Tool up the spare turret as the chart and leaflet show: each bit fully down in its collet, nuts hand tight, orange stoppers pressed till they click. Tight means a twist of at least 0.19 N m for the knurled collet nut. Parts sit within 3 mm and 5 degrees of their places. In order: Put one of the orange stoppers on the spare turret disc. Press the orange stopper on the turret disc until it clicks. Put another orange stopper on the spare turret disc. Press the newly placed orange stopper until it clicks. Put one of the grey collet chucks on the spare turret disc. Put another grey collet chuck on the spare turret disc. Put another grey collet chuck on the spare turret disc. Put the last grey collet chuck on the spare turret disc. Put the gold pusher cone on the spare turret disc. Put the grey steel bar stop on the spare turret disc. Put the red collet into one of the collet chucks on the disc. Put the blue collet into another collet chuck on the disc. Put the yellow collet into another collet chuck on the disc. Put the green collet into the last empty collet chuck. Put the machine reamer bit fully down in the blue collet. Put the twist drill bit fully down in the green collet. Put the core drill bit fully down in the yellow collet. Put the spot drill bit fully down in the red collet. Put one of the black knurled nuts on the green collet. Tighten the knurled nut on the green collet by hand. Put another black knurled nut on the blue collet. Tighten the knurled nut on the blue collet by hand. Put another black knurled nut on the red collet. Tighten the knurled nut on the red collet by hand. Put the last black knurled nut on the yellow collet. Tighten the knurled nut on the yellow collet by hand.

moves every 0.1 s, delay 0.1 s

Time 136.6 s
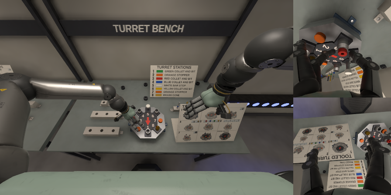C550 R567598311500600499400500499126t500425645i523574647m500574647r477574647e628511274 L478655337529594515451501587036t500528645i523404634m500474646r477403634e392554306 E500550

L477471504i500496496r500496497
L462478506i500498498
L454483508
L452488508e473491473
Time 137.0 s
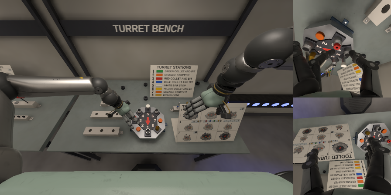C550 R567598311500600499400500499126t500425645i523574647m500574647r477574647e628511274 L469644339529594516450501587036t500527645i523399630m500474646r477397629e384549300 E500550

L451491509e475490473
L451492509e478495473
L451492509e480497474
L452493508
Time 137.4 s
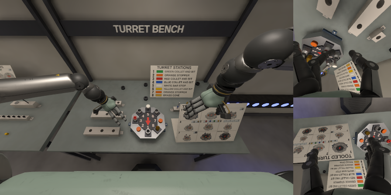C550 R567598311500600499400500499126t500425645i523574647m500574647r477574647e629511274 L445640343530594515451501587036t500527645i523398629m500474646r477397629e371545284 E500550

L452492509
L453493508
L461493507
L469495505
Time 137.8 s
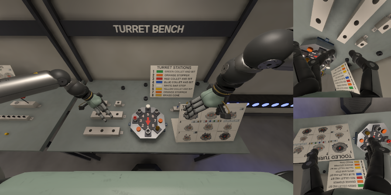C550 R567599311500600499400500499126t500425645i523574647m500574647r477574647e629511275 L427638346530594515451501587036t500527645i523398629m500474646r477397629e366546276 E500550

L483497503
hold
hold
hold
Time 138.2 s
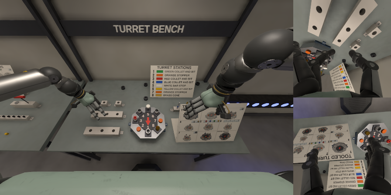C550 R567599311500600499400500499126t500425645i523574647m500574647r477574647e629511275 L418636348530594515451501587036t500527645i523398629m500474646r477397629e365546273 E500550

hold
hold
L501499499
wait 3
Ri500502499r500502499
Ri500510496r500510496
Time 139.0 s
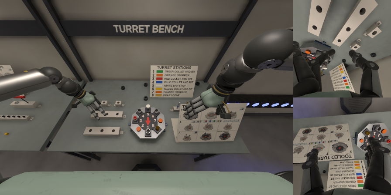C550 R567599311500600499400500499126t500425645i523574647m500574647r477574647e629511275 L419636348529594515450501587036t500527645i523398629m500474646r477397629e365546274 E500550

Ri500517491r500517491
Ri500515492r500515492
Ri500516490r500516490
Ri500515489r500515489
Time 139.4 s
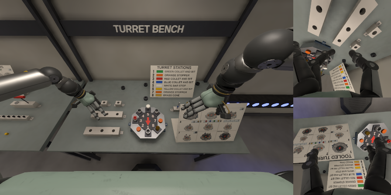C550 R567599311500600499400500499126t500425645i523590639m500574647r477590639e629511275 L419636348529594515450501587036t500527645i523398629m500474646r477397629e365546274 E500550

Ri500510492r500510492
hold
hold
B499497505
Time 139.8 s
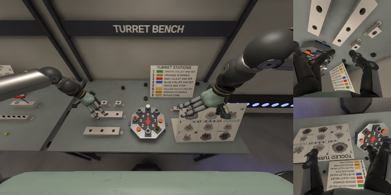C550 R567599311500600499400500499126t500424645i523601631m500574647r477601631e629511275 L419636348529594515450501587036t500527645i523398629m500474646r477397629e365546274 E500550

B495487518
L502499498 B490474536
B487463551
B485457559
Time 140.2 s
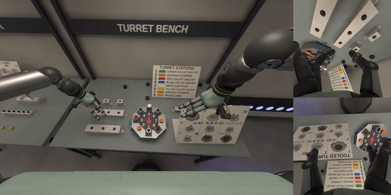C550 R568598311501600499400501499126t500424645i523601631m500574647r477601631e632511275 L420637347530594515451502587036t500527645i523398629m500474646r477397629e368546268 E500550

B485458558
B487463551
B491474536
B496488518
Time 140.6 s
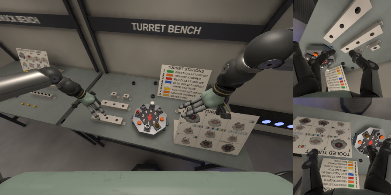C549 R566599312500600499400500499126t500424645i523601631m500574647r477601631e627511277 L418636348529594516450501587036t500527645i523398629m500474646r477397629e364546274 E500550

hold
hold
hold
hold
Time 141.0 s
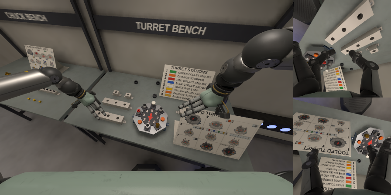C550 R567599311500600499400500499126t500424645i523601631m500574647r477601631e629511274 L419637348529594515450502587036t500527645i523398629m500474646r477397629e366546273 E500550

hold
hold
hold
L499500500
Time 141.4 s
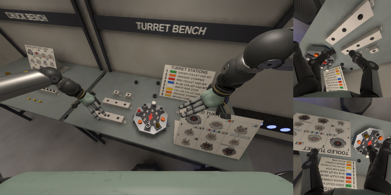C550 R567599311500600499400500499126t500424645i523601631m500574647r477601631e628511275 L419636348529594515450501587036t500527645i523398629m500474646r477397629e364546274 E500550

hold
hold
E493500
E482500
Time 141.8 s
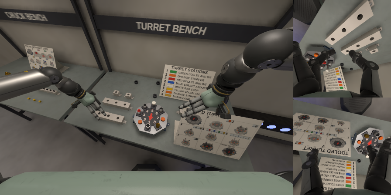C550 R567599311500600499400500499126t500424645i523601631m500574647r477601631e629511274 L419637348529594515450501587036t500527645i523398629m500474646r477397629e365546273 E500550

E477500
hold
hold
hold
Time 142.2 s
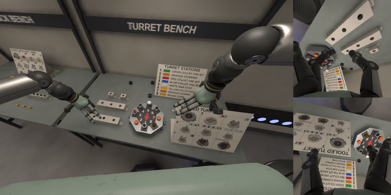C550 R560599316500600499400500491126t500424645i523601631m500574647r477601631e625511285 L410636341528594518444501583036t500527645i523398629m500474646r477397629e362546262 E495550

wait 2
L501499499
hold
R505500501t500502500m500498500
R519502508500501500500t500506500m500494500
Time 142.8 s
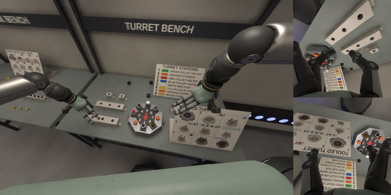C550 R560599317500600499400500490126t500425645i523601631m500574647r477601631e625511285 L409636340528594518443501582036t500527645i523398629m500474646r477397629e362546262 E495550

R533504515t500509500m500491500
R543506520500502500500t500510500m500490500
R547507523t500510500m500490500e514514487
R548507524501502499500t500508500m500490500e511510488
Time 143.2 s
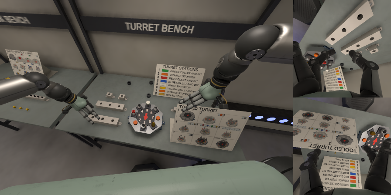C550 R574601324499600499400499492110t500435645i523601631m500562647r477601631e632519280 L409636340528594518443501582036t500527645i523398629m500474646r477397629e362546262 E495550

R547506523501502499500t500507499m500490499e508506490
R547506523501502499500t500506499m500489499e505504493
R548506524501502499500t500506500m500489500e503504496
R547506523501502499500t500507500m500489500e501504501
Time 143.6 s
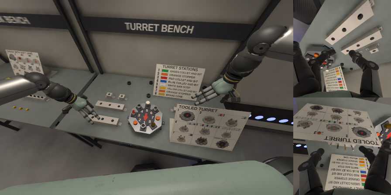C550 R592604334499600499400499495091t500442645i523601631m500551646r477601631e635521276 L409637340528594518443501582036t500527645i523398629m500474646r477397629e362546262 E495550

R548506523501502499500t500508500m500489501e499503504
R548506523501502499500t500509500m500489500
R546506523501502499500t500509500m500488500
R546506523t500509500m500490500
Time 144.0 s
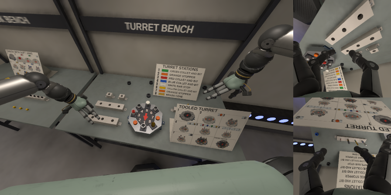C550 R615607346499600499400499498067t500451645i523601631m500536647r477601631e635523277 L409636340528594518443501582036t500527645i523398629m500474646r477397629e361546262 E495550

R548506521501502499500t500509500m500495500
R549506518t500509500m500496500
R550506513500502499500t500509500
R551505504500502499500t500510500
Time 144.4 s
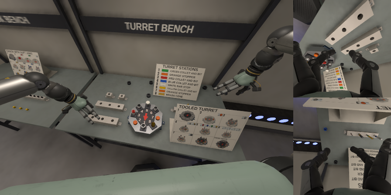C550 R636610355499600499400499501050t500461645i523601631m500529647r477601631e631524284 L409636340528594518443501582036t500527645i523398629m500474646r477397629e362546261 E495550

R550508496501502499500t500505499i500501499m500491498r500501499
R543515486501502499500t500501500m500499500
R537525481501502499500t500502499m500502500e511524493
R525537484t500503500i500502498r500502498e511532495
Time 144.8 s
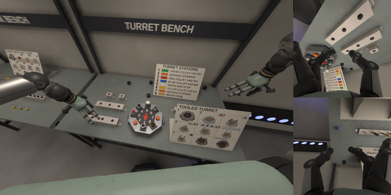C550 R654615353499600499400499503038t500467645i523601631m500523646r477601631e632528285 L409636340528594518443501582036t500527645i523398629m500474646r477397629e362546261 E495550

R515547489500502500500t500504500e506531500
R508552494500502500500i500503497r500503497e502528504
R503552498501502499500e500526505
R500552499501502499500e497527508
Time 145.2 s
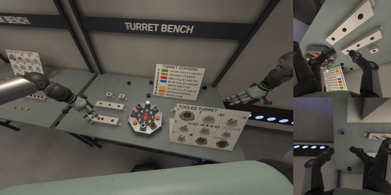C550 R662634349499600499400499506039t500470645i523600631m500527646r477600631e635541284 L409636340528594518443501582036t500527645i523398629m500474646r477397629e361546262 E495550

R499551498501502500500e496528510
R499552498501502500500e493529512
R499549499
R498541500501501500500
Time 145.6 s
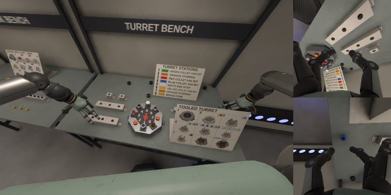C550 R663657349500600500400500509039t500471645i523601631m500527646r477601631e633553288 L409637340528594518443501582036t500527645i523398629m500474646r477397629e361546262 E495550

R498530499
R499515499
hold
hold
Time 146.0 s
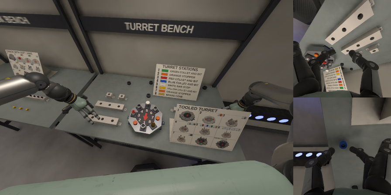C550 R662671349500600500401500510039t500471645i523601631m500527646r477601631e630561291 L409637340528594518443501582036t500527645i523398629m500474646r477397629e361546261 E495550

hold
hold
R497506499t500501500i500502498r500502498
R496513499t500502500m500498500
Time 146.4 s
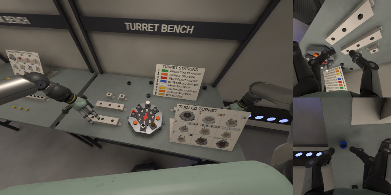C550 R662671349500600500401500510039t500471645i523601631m500527646r477600631e630561292 L409637340528594518443501582036t500527645i523398629m500474646r477397629e361546262 E495550

R496515499t500507498i500500499m500489497r500501499
R498512499t500501500i500503498m500499500r500503498
R499507499500501500500i500504496m500501501r500504496
Ri500504496r500503497
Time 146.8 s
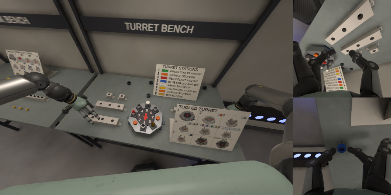C550 R661678349500600500401500510031t500474644i523600632m500523646r477601631e628565293 L409637340528594518443501582036t500527645i523398629m500474646r477397629e361546261 E495550

Ri500502498
hold
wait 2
Rt500503500m500496500
Rt500507500m500495500
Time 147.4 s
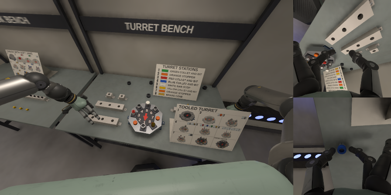C550 R661678349500600500401500511034t500473645i523603629m500525647r477603629e628565293 L409637340528594518443501582036t500527645i523398629m500474646r477397629e361546261 E495550

Rm500495500
Rm500495500
Rt500505500m500495500
Rt500503499m500496498
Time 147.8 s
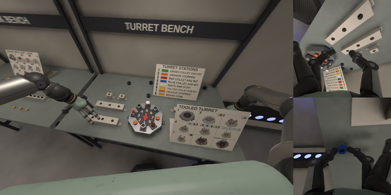C550 R661678349500600500401500511023t500479645i523603629m500520647r477603629e628565293 L409637340528594518443501582036t500527645i523398629m500474646r477397629e361546261 E495550

Rt500514494i500496504m500478490r500496504
Rt500525488i500494505m500463479r500494505
Rt500528485i500494505m500459475r500494505
Rt500529485i500494505m500458474r500494505
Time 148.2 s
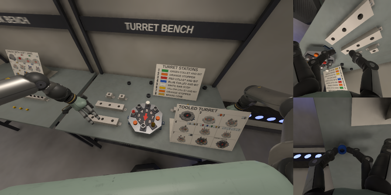C550 R661678349500600500401500511018t500482644i523599633m500517646r477598633e628565293 L409637340528594518443501582036t500527645i523398629m500474646r477397629e361546261 E495550

Ri500494505r500494505
Ri500493505r500493505
Ri500494504
hold
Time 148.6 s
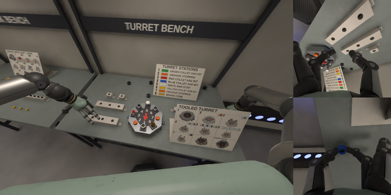C550 R661678349500600500401500511017t500482644i523593638m500517646r477592638e628565293 L409637340528594518443501582036t500527645i523398629m500474646r477397629e361546261 E495550

Ri500495503r500495503
hold
R499498498t500528486i500495503m500459475r500495503
hold
hold
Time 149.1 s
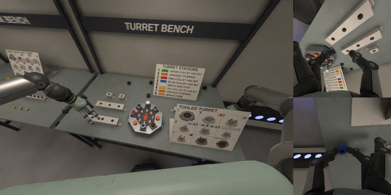C550 R661678349500600500401500511017t500482644i523585642m500517646r477585642e628565293 L409637340528594518443501582036t500527645i523398629m500474646r477397629e361546261 E495550

Ri500498501r500498501
R500496499
R500487499
R499476499t500527486i500499500r500498501
R499462498
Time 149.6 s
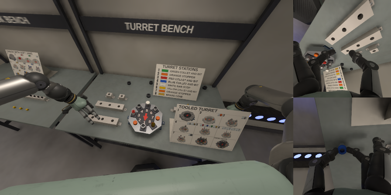C550 R661674349500600500401500511017t500482644i523583643m500517646r477583643e630562291 L409637340528594518443501582036t500527645i523398629m500474646r477397629e361546261 E495550

R499450498i500498501
R500443498i500497501r500498501
R499444498499500500500
R497444499499501500500
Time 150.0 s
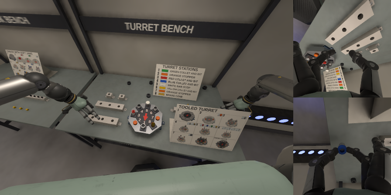C550 R662656349500600501401500511017t500482644i523580644m500517646r477581644e634553286 L409637340528594518443501582036t500527645i523398629m500474646r477397629e361546261 E495550

R493444500
R485445500e502480494
R476449501e500476496
R464458502e498473498
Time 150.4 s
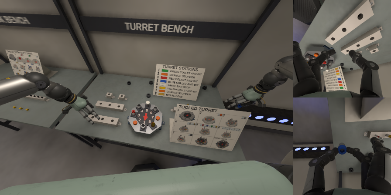C550 R658633349500600500401500512017t500482644i523579645m500517646r477580644e637545281 L409637340528594518443501582036t500527645i523398629m500474646r477397629e361546261 E495550

R454468503e497476499
R448480503499501500500e496483502
R445490504e495490506
R445496504e493493511
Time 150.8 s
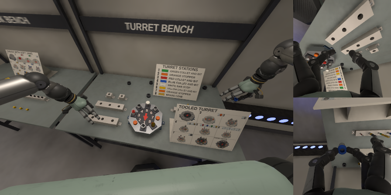C550 R637619351501600500401501512017t500482644i523579645m500517646r477580644e637535280 L409636340528594518443501582036t500527645i523398629m500474646r477397629e362546262 E495550

R443498505e491492514
R443499504e489492517
R443499504500501501500e487493520
R444499505e485494522
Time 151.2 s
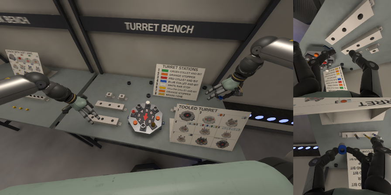C550 R613618353501600499401501513017t500482644i523579645m500517646r477580644e632532286 L409636340528594518443501582036t500527645i523398629m500474646r477397629e362546261 E495550

R443499505e482492524
R443499504e479492526
R444499504e477491526
R445499504
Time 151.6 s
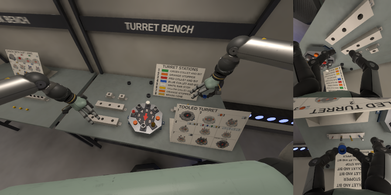C550 R592618355501600499401501513017t500482644i523579645m500517646r477580644e626529293 L409636340528594518443501582036t500527645i523398629m500474646r477397629e362546261 E495550

R443499504
R444499504e468493528
R445499504501501501500e463486526
R445499504e460487525
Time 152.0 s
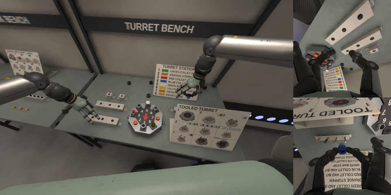C550 R565618357501600499401501514017t500482644i523579645m500517646r477580644e610524307 L409636340528594518443501582036t500527645i523398629m500474646r477397629e362546261 E495550

R444498504e458493525
R444499504e457499525
R444499505e456499522
R445499505
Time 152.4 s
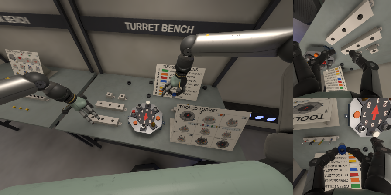C550 R540618359501600500401501514017t500482644i523579645m500517646r477580644e593522317 L409637340528594518443501582036t500527645i523398629m500474646r477397629e362546261 E495550

R445499504500501500500
R446499503
R444500504
R446504504
